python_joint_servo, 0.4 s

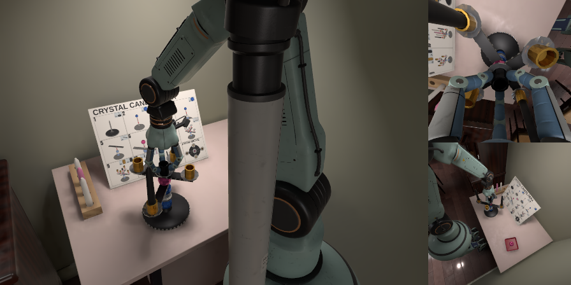R joints -7 8 125 -2 39 -144, 360 47 216, 1 0 -100, -89 46 -1, 28, tips 0 -22 147, 19 11 147, -19 11 147. Torso joints 273. Base. Camera -165 403 769, 54 -59 -59, -70 -71 7
arm.servo_j([-0.130, 0.133, 2.176, -0.035, 0.687, -2.509])
arm.gripper.move(0.028)
arm.move_thumb(0.000, -0.022, 0.147)
arm.move_index(0.019, 0.011, 0.147)
arm.move_middle(-0.019, 0.011, 0.147)
torso.move(0.273)
base.move(0.000, 0.000, 0.000)

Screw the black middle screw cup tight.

arm.servo_j([-0.130, 0.135, 2.177, -0.035, 0.685, -1.891])
arm.gripper.move(0.009)
arm.move_thumb(0.000, 0.008, 0.129)
arm.move_index(-0.015, -0.009, 0.121)
arm.move_middle(0.014, -0.009, 0.121)
